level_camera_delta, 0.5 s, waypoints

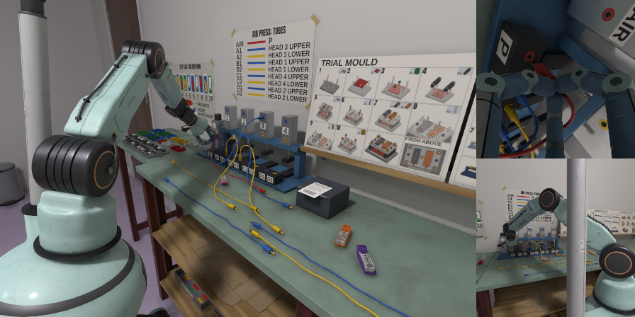R -126 340 1233, 54 71 45, 58 -70 41, 0, tips 0 -8 130, 8 3 133, -8 3 133. Base. Camera 438, -1 34 94, 100 2 0

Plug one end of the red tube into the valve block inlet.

R500512500500500500499t500506496i486494490m513494489 B500500500
